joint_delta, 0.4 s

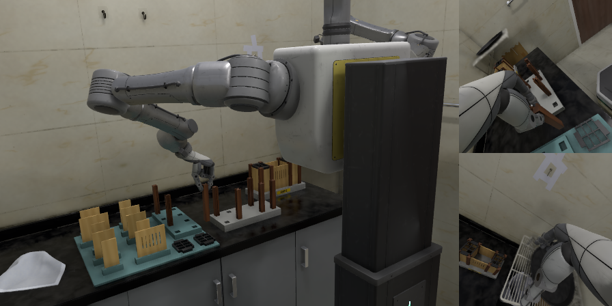R joints 58 88 -34 86 -99 76 -158, 634 -480 532, 0 0 -100, 99 -14 0, 104, tips 9 -10 133, 25 112 135, 7 113 135, -11 113 131. L joints 76 55 -97 107 107 -30 -40, 573 122 186, -1 0 -100, 0 100 0, 4, tips 16 -35 134, 18 -64 136, 7 -48 69, -11 -46 61. Torso joints 797. Base. Camera -608 692 647, 84 -48 -25, -51 -86 -5

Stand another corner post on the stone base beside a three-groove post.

R499500500503499499502500 L543424436520390576659496t501485496i502515495m500500500r500500500 T502 B500500500
